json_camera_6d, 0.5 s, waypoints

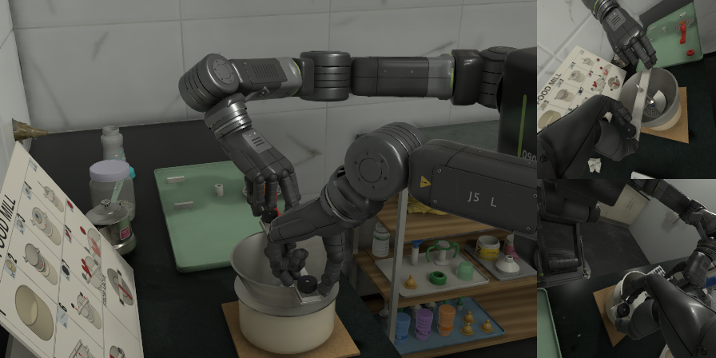R 3 53 949, 1 91 40, 78 24 -58, 34, tips 15 22 125, 24 71 125, 6 72 125, -10 40 66, -21 39 60. L 50 129 775, 1 91 41, 81 23 -54, 33, tips 15 -23 124, 24 -71 126, 6 -71 125, -10 -41 66, -21 -39 60. Base. Camera 589, -1 -91 -41
{"right": {"position": [0.003, 0.053, 0.949], "rotation": [0.625, -0.323, 0.711, 0.780, 0.242, -0.577], "gripper": 0.034, "thumb": [0.015, 0.022, 0.125], "index": [0.024, 0.071, 0.125], "middle": [0.006, 0.072, 0.125], "ring": [-0.010, 0.040, 0.066], "little": [-0.021, 0.039, 0.060]}, "left": {"position": [0.050, 0.129, 0.775], "rotation": [0.585, -0.339, 0.737, 0.811, 0.232, -0.537], "gripper": 0.033, "thumb": [0.015, -0.023, 0.124], "index": [0.024, -0.071, 0.126], "middle": [0.006, -0.071, 0.125], "ring": [-0.010, -0.041, 0.066], "little": [-0.021, -0.039, 0.060]}, "base": [0.000, 0.000, 0.000]}

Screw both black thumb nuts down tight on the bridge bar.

{"right": {"position": [0.002, 0.053, 0.949], "rotation": [0.639, -0.322, 0.699, 0.769, 0.259, -0.584], "gripper": 0.006, "thumb": [0.015, 0.031, 0.125], "index": [0.024, 0.060, 0.125], "middle": [0.006, 0.062, 0.125], "ring": [-0.010, 0.041, 0.065], "little": [-0.021, 0.039, 0.060]}, "left": {"position": [0.050, 0.129, 0.775], "rotation": [0.586, -0.339, 0.736, 0.810, 0.232, -0.538], "gripper": 0.019, "thumb": [0.015, -0.030, 0.124], "index": [0.024, -0.062, 0.126], "middle": [0.007, -0.064, 0.125], "ring": [-0.010, -0.041, 0.065], "little": [-0.021, -0.039, 0.059]}, "base": [0.000, 0.001, 0.001]}
